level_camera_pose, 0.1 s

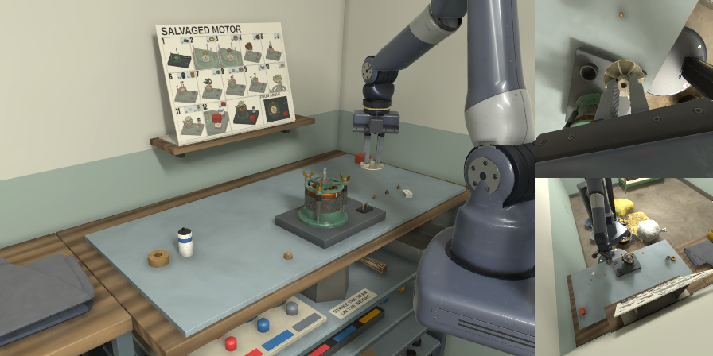R 271 354 1089, 0 100 1, 98 0 -19, 17. Base. Camera 514, 0 35 94, 100 0 0
R568588522500600501598500481017 B500500500

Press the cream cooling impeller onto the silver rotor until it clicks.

R558584516500600501599500485000
